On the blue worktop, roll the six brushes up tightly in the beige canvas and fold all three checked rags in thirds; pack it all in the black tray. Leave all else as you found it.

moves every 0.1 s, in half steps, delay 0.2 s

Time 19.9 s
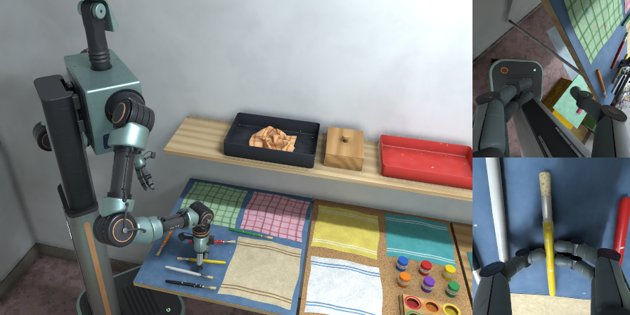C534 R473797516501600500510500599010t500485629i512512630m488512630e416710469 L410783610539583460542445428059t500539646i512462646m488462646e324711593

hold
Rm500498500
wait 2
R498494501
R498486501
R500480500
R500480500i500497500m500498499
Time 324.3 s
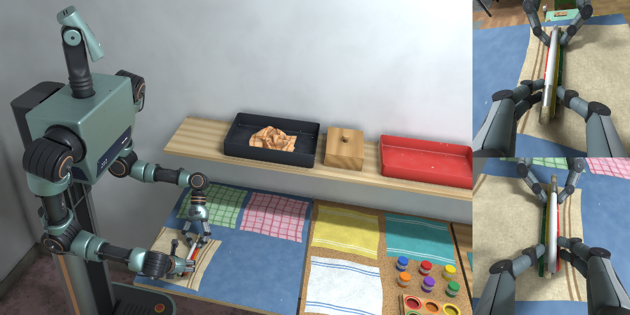C534 R458791506528573562596483477018t500482644i512516645m488519646e365738490 L465790532496574432404517524016t500516644i512484646m488481646e391738590

Rm500495499
Ri500499500 Li500501500
Rt500503500
hold
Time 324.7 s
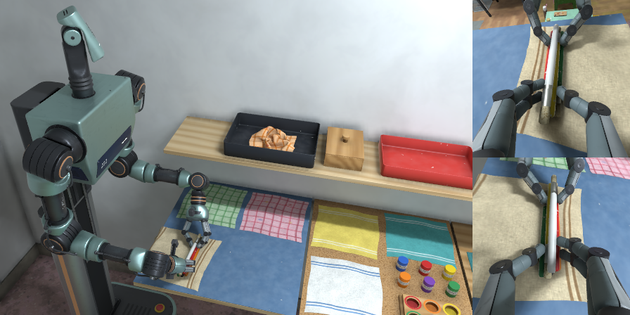C534 R458791506528573562596483477017t500482644i512515645m488518646e365738490 L465790532496574432404517524016t500516644i512484646m488481646e391738590

Ri500499500
Rm500494499
Rt500503499i500498500
Rt500504499
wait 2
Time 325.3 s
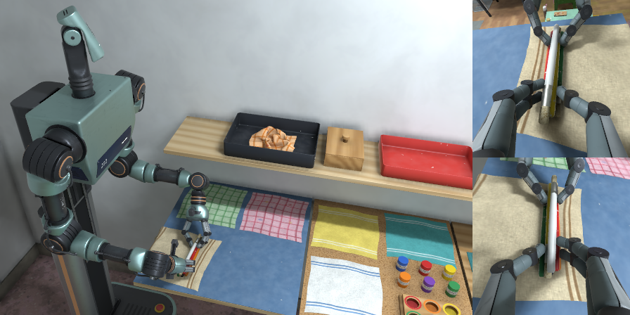C534 R458791506528573562596483477017t500482644i512515645m488518646e365738490 L465790532496574432404517524016t500516644i512484646m488481646e391738590

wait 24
Rm500494498
hold
hold
hold
hold
hold
hold
hold
hold
hold
hold
hold
R498492501 L498492501
R497486502 L496486500499500498500
R497486502t500504499i500498500 L496486500t500495499i500502500m500505499
R495486503i500498499m500494499 L494488501i500502499
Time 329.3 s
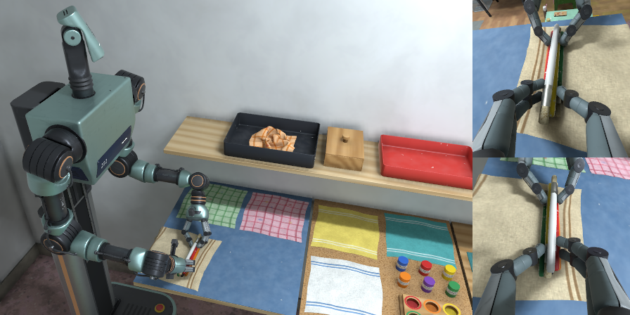C534 R458790506528573562596483477016t500483645i512514646m488517646e365738490 L465790533496574432404517524016t500516644i512484646m488482646e390738590

R490490503t500504499 L490492503m500505499
R484492505i500497499 L484494505498500501500i500503499m500506498
R479494508502500499500t500505499i500498500 L476496507
R477496509m500494498 L469496511t500497499i500503500m500504499
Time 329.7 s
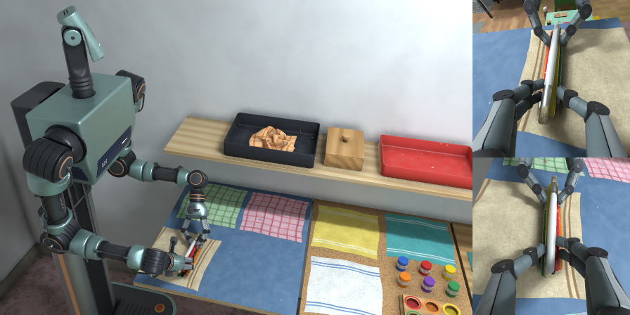C534 R456788506528573562596483477015t500483645i512513645m488517647e363738491 L464788533497573432404518524013t500514644i512484645m488483646e388738591

R476498510502500499500m500493498 L468496512498500501500
R471498510502500499500i500498500 L468498512i500502500
R468498512502500499500t500505498 L467500510497502499500t500500501i500501500m500501500
R466500513502500499500m500492497 L465498511
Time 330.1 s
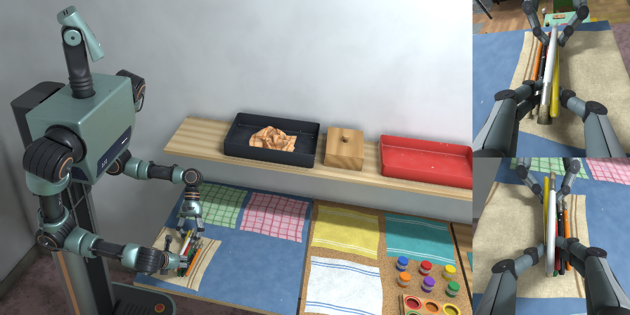C534 R451787508529572563596483476015t500483645i512512645m488518647e358737493 L458787535496572431404517523007t500511643i512487645m488487645e382736593

R461502513i500499499 L463500512
R459500512 L461500513m500501500
R455502514502500499500 L460502514498500501500
R456502516i500499500 L461502513497500499500
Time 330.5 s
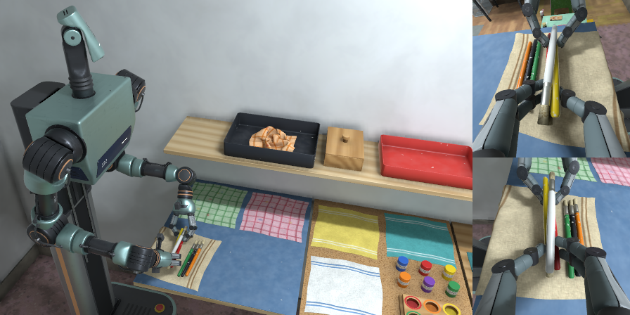C534 R444787511529572563596482476014t500483645i512512646m488517647e350734496 L450787538496572430405518524007t500511644i512487645m488487645e375734596

R460502514501500497500 L466502513
R465502511 L469502511
R473504509 L476504507499500498500
R481504507 L482504506
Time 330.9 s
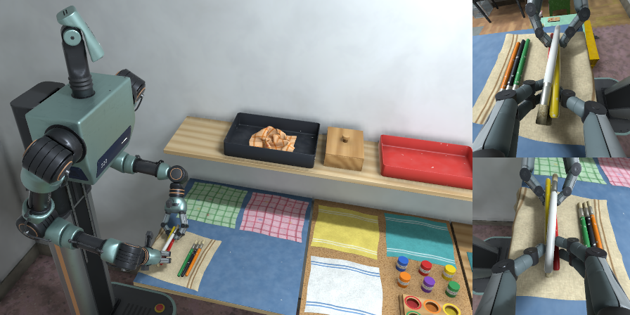C534 R434788514530571564595481476014t500483645i512512646m488517647e342730499 L443788540496571430405518524007t500511645i512487645m488487646e368731599

R488504503 L490504503
R492506502499500498500 L494506501
R494508501 L496508500499500498500
R496510500 L496508500
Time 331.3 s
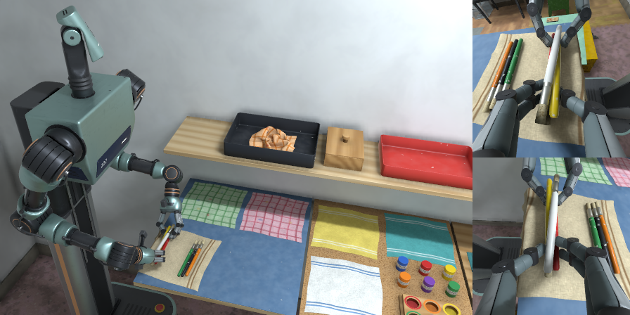C534 R431789515530571564595481476014t500483645i512513646m488517647e339728501 L439789542497571429405519523007t500511645i512487645m488487646e366729600

R498510501499500498500 L498510501
R500510500 L498510501499500498500
R500506500 L500506500
hold
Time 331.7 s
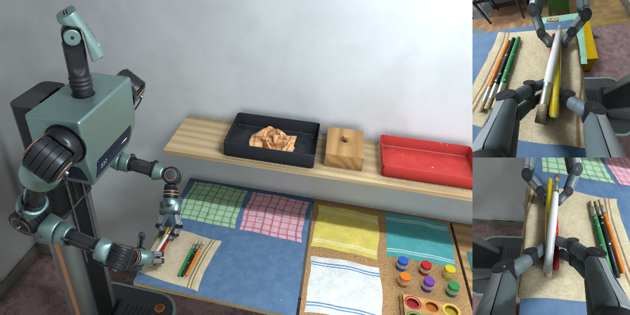C534 R430791516531571564595479476014t500483645i512513646m488517647e339728500 L439791542497570429405520523007t500511645i512487645m488487646e365729601

hold
hold
hold
hold
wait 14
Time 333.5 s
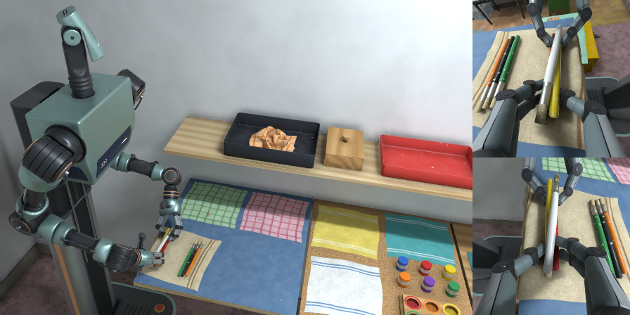C534 R430792515531571564595479476014t500483645i512513646m488517647e339728500 L438792542498570429405521523007t500511645i512487645m488487646e365729601

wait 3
R500500500501500502500t500504499i500499500m500493498 L502498499
R500498500503500505500t500502500m500497499 L503498498
R502498499501500506500t500499500i500501500m500501500 Lt500501500i500499500m500499500
R502500499500498504500 L502500499
R504500500t500499500i500502500m500502500 L504500500t500502500i500498500m500498500
R504500500501500502500t500500499i500501500m500499500 L504500500501500502500t500501500i500499500m500499500
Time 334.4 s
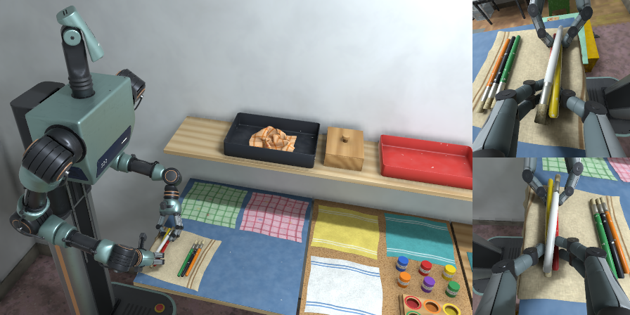C534 R430792515528571564596483477016t500482645i512513646m488518647e341729500 L439792541498570429405521523008t500512645i512487645m488486646e366729600

Rt500497500i500504500m500503500 L503498498502500503500t500504500i500496500m500496500
R502498499t500496500i500506500m500503500 L503498498503500505500t500506500i500496500m500496500
R502498499t500492501i500510501m500507500 L504498500501500506500t500512501i500490501m500491501
R503500498t500496501i500506501m500503500 L504500500t500506501i500496501m500496501
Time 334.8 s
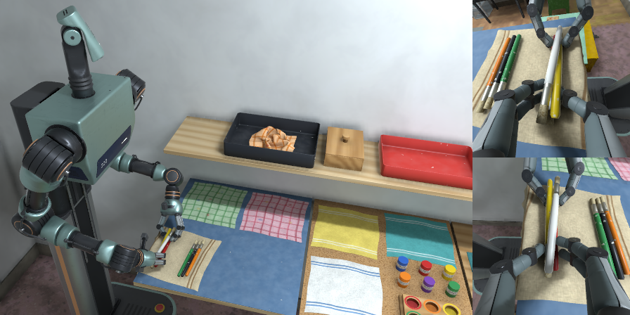C534 R431792515528571565596484476021t500480645i512516646m488520647e341729499 L440792541496571430405518523015t500516645i512484645m488483646e367730600

Rt500494500i500508500m500505499 L504500500501500502500t500509501i500492501m500492501
R503500501501500502500t500497500i500505500m500503500 L503500498501500502500t500504500i500496500m500496500
R503498501t500496500i500505500m500504500 L502498499t500506500i500494500m500494500
L502498499501500502500i500496500
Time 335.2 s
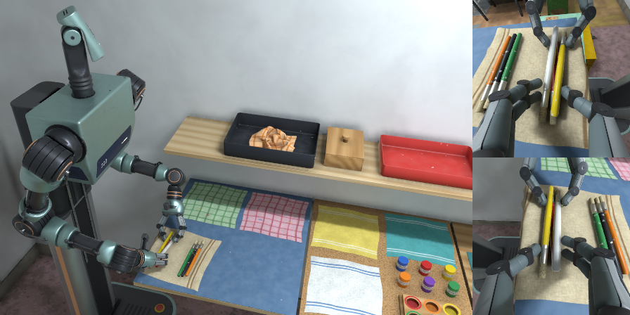C534 R432792515527571565596485477035t500473645i512525646m488525646e342730499 L441792541495571430404516524033t500526646i512476646m488476647e369731599

R502498499
hold
hold
hold
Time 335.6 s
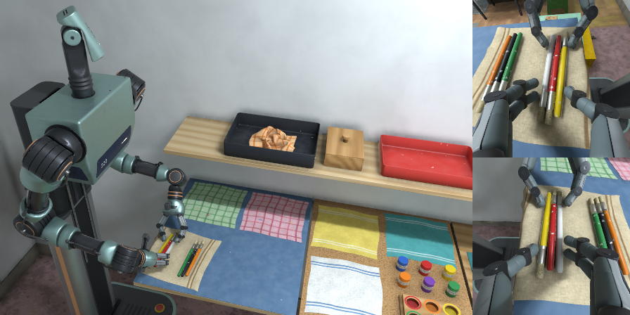C534 R432792515527571565596485476039t500471646i512528646m488528647e343730499 L441792541494571430404515524040t500529646i512472646m488472647e370731599

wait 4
R499488498t500497500i500503500m500503500 L500488500t500502500i500497500m500497500
R499478498499500503500t500496500i500504500m500504500 L500478500499500503500t500504500i500496500m500496500
R500478500t500495500i500505500m500505500 L500478500t500505500i500495500m500495500
R504480500 L504482500t500503500
R511484496t500495500i500505500m500505500 L511484498502500499500t500504500i500495500m500495500
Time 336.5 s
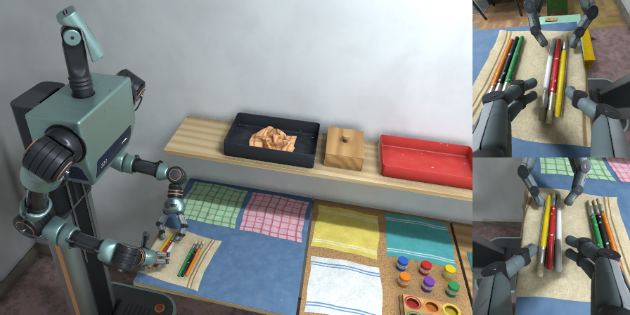C534 R432788515526571565596486476046t500468646i512531647m488531647e343730500 L441788541493571430404514524046t500532646i512469646m488469647e369731599

R521486492 L518486494
R533488485498500501500t500495500i500505500m500505500 L527488491502500499500t500506500i500495500m500495500
R541490483497500502500 L535490489504500500500t500504500
R546494483496500500500t500495500i500506500m500506500 L538494490t500506500i500494500m500495500
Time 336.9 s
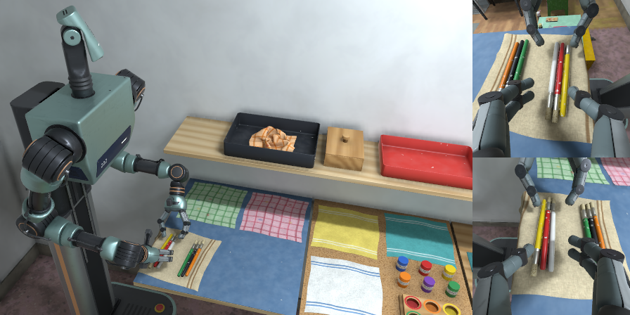C534 R436785513526572564596486476055t500463646i512535646m488535647e346732498 L445785540494572431404514524055t500536646i512465646m488464647e372733598

R544496484496502500500i500504500m500504500 L536496491503500501500t500503500i500496500
R538498485t500494500i500506500m500506500 L534498492503500498500t500505500i500494500m500494500
R533498485498500501500t500496500i500504500m500504500 L532498491503498498500i500496500m500496500
R530500487496500500500t500495500i500505500m500505500 L529502490503498498500t500506500i500495500m500494500
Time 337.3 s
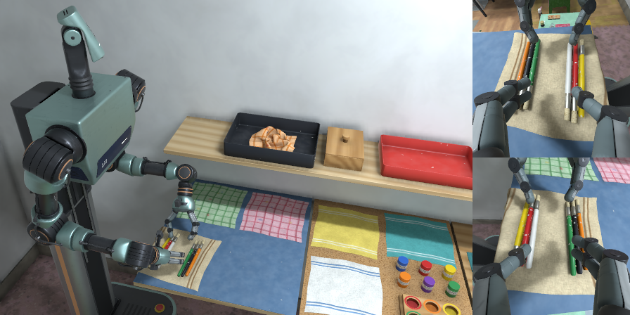C534 R446785509526574562596486476065t500458646i512541647m488541647e355735495 L453785538494574433404514524065t500542646i512459646m488459647e380736594

R530502487m500504500 L532504491503500498500t500504500m500496500
R526506489497500502500t500495500i500505500m500505500 L533506493t500505500i500495500m500495500
R526508489497500502500 L533506493504500500500t500504500i500496500m500496500
R526510489496502500500t500495500i500505500m500505500 L532508491t500505500i500494500m500495500
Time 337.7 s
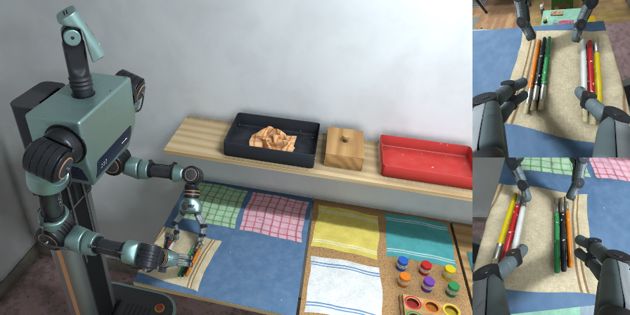C534 R453785507525576560596486477075t500453646i512546647m488546647e362737493 L460786536495575434404514524076t500547646i512454646m488454647e386737591

R523510491i500504500 L529510490503498498500i500496500
R513506495 L519506496
L504500500
hold
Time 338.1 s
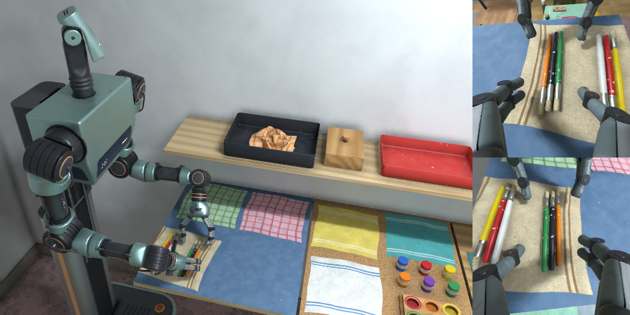C534 R458788505526577559596486476084t500449646i512550647m488550647e366738491 L467788534496577436404514524085t500552646i512450647m488450647e392738589

hold
hold
hold
Lt500502500i500498500m500498500
